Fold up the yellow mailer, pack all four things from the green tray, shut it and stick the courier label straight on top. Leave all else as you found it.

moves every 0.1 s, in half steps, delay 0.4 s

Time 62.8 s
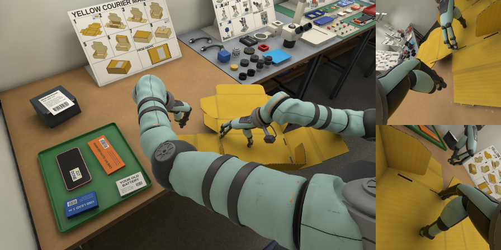C546 R541660384498600501410498545080t513494603i518590604m503589605e635631373 L496650393500600500419500442000t511454600i517466602m503461604e496594313

hold
hold
hold
hold
Rm500495502
hold
hold
hold
hold
Rt501500500
hold
Rm500496502
hold
hold
hold
hold
hold
hold
Rm500497502
hold
hold
hold
hold
hold
hold
Rm500498501
hold
hold
hold
Rt501500500
hold
hold
Rm500498501
hold
hold
Rt502500500
hold
Rm500499501
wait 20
Rm499500501
Rm499500501
Rm499500502
hold
Rt503500500
hold
hold
hold
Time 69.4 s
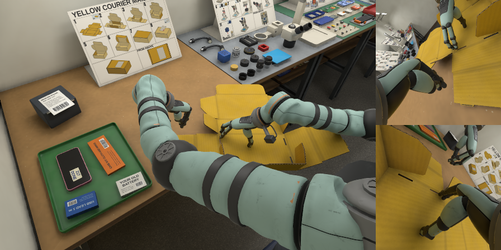C546 R541660384498600501410498544080t514495602i518590604m503590605e635631373 L496650393500600500419500442000t511454600i517466602m503461604e496594313

Rt501500501
hold
hold
Rm499500500
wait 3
Rt500500499m500500501
hold
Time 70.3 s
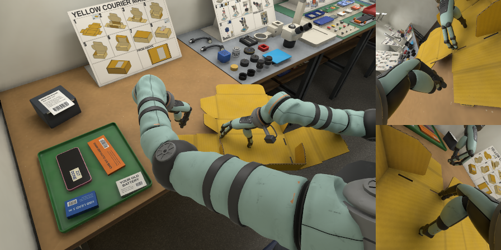C546 R541660384498600501410498544080t515494603i518590604m503589606e635631373 L496650393500600500419500442000t511454600i517466602m503461604e496594313

hold
Rm500500501
hold
Rt500500501
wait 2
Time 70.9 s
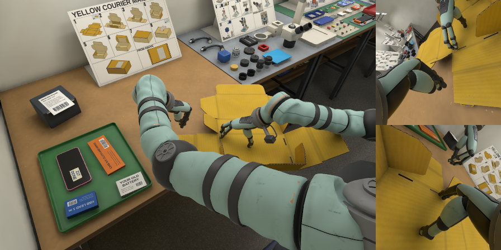C546 R541660384498600501410498545080t515494602i518590604m503590605e635631373 L496650393500600500419500442000t511454600i517466602m503461604e496594313

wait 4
Rt499500499
L503494503507506498500t506477484i498516490m502510494
Rt499500500 L510482509522520494500t504490494i499505496m501503497
L515476512533530492500t502507503i501492502m500496500
L517474513537532491500t502521505i501485503m501486502
L519476513538532489500t501516505i501488503m500493501
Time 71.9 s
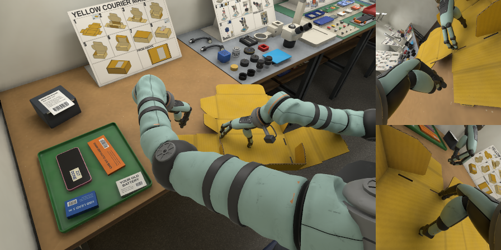C546 R541660384498600501411498545080t515494603i518590604m503590605e635631373 L496650393500600501418501442000t511454600i517466602m503461604e496594313

L523476516538534489500t501521505i500485503m500490501
Rm501500502 L528482518532528490500t501517505i500489503m500495501
L540494521520516493500t502520504i500484503m500491500
L546504520509508498500t501507501i500495500m501497500
